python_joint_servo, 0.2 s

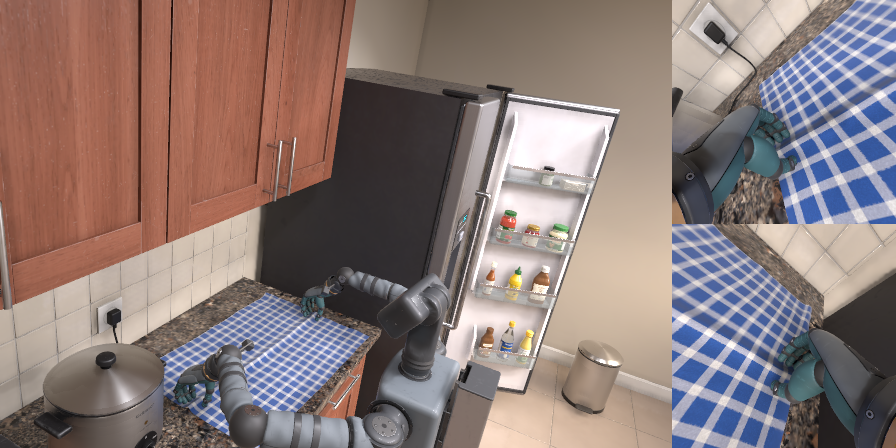R joints 97 68 -98 67 91 -53 3, 541 -444 925, 0 0 -100, 100 -6 0, 32, tips 15 22 125, 21 69 125, 4 69 125, -13 69 121, -28 70 109. L joints 98 36 -101 85 68 -60 54, 578 129 925, 1 0 -100, -100 7 -1, 30, tips 14 -24 124, 21 -69 125, 4 -69 125, -13 -69 122, -28 -71 109. Torso joints 670. Camera -118 1004 1886, 37 -86 -35, -89 -43 14
right.servo_j([1.688, 1.186, -1.706, 1.171, 1.589, -0.919, 0.059])
right.gripper.move(0.032)
right.move_thumb(0.015, 0.022, 0.125)
right.move_index(0.021, 0.069, 0.125)
right.move_middle(0.004, 0.069, 0.125)
right.move_ring(-0.013, 0.069, 0.121)
right.move_little(-0.028, 0.070, 0.109)
left.servo_j([1.714, 0.630, -1.754, 1.487, 1.183, -1.042, 0.935])
left.gripper.move(0.030)
left.move_thumb(0.014, -0.024, 0.124)
left.move_index(0.021, -0.069, 0.125)
left.move_middle(0.004, -0.069, 0.125)
left.move_ring(-0.013, -0.069, 0.122)
left.move_little(-0.028, -0.071, 0.109)
torso.move(0.670)

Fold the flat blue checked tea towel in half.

right.servo_j([1.681, 1.186, -1.709, 1.173, 1.588, -0.909, 0.060])
right.gripper.move(0.022)
right.move_thumb(0.015, 0.028, 0.125)
right.move_index(0.021, 0.064, 0.125)
right.move_middle(0.004, 0.065, 0.125)
right.move_ring(-0.013, 0.064, 0.121)
right.move_little(-0.028, 0.065, 0.109)
left.servo_j([1.708, 0.628, -1.758, 1.484, 1.183, -1.041, 0.935])
left.gripper.move(0.021)
left.move_thumb(0.015, -0.028, 0.124)
left.move_index(0.021, -0.064, 0.125)
left.move_middle(0.004, -0.064, 0.125)
left.move_ring(-0.013, -0.064, 0.122)
left.move_little(-0.028, -0.066, 0.109)
